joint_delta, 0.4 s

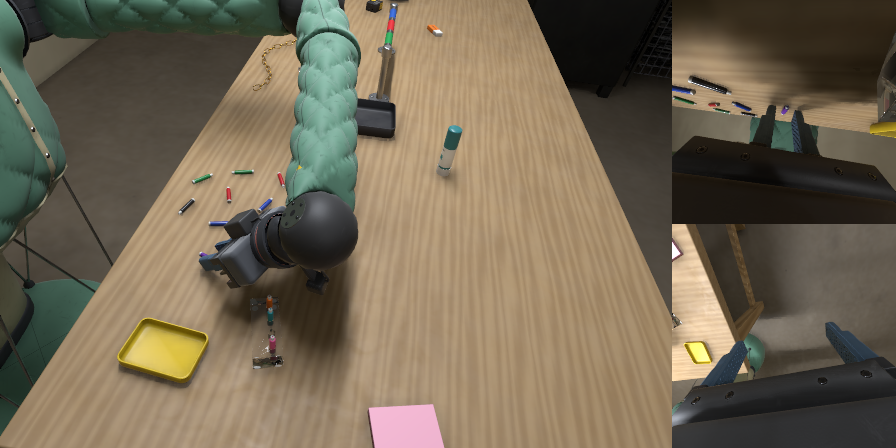R joints 0 109 10 103 111 -95 16, 603 -652 1020, 0 0 -100, 0 -100 0, 110. L joints 96 4 -99 92 -41 105 -117, 540 -180 838, -68 33 -65, -44 -90 0, 24. Torso joints 446. Camera 692 -641 1349, 1 74 -68, 99 7 9

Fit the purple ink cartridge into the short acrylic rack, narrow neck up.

R499500500500500500500500 L497499499498497500499500
